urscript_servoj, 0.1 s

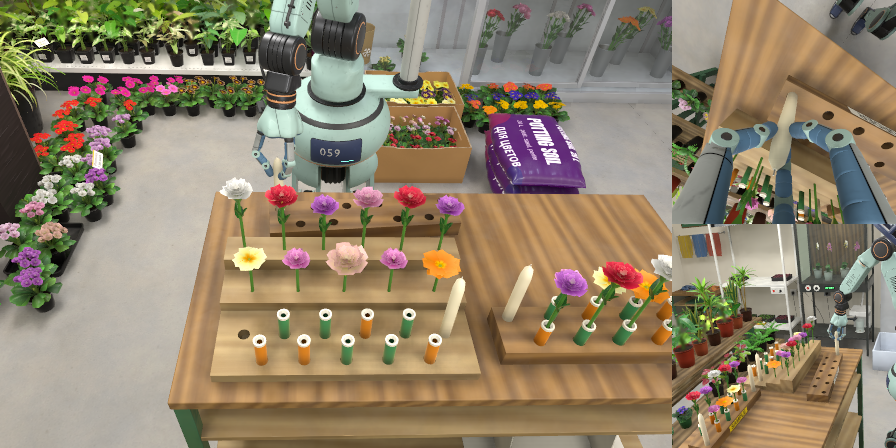R joints 20 9 128 5 25 -115, 384 -140 150, 20 -7 -98, -1 100 -7, 15, tips 0 -17 146, 13 8 145, -13 7 145. Torso joints 305. Base. Camera 1262 -60 820, -73 4 -69, 3 100 3
servoj([0.3505, 0.1550, 2.2384, 0.0905, 0.4443, -2.0067])
rq_move(227)
set_thumb([0.000, -0.017, 0.146])
set_index([0.013, 0.008, 0.145])
set_middle([-0.013, 0.007, 0.145])
set_torso([0.305])
set_base([0.000, 0.000, 0.0000])

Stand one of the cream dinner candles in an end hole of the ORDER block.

servoj([0.3498, 0.1556, 2.2397, 0.0910, 0.4421, -2.0063])
rq_move(252)
set_thumb([0.000, -0.016, 0.146])
set_index([0.012, 0.007, 0.145])
set_middle([-0.012, 0.007, 0.145])
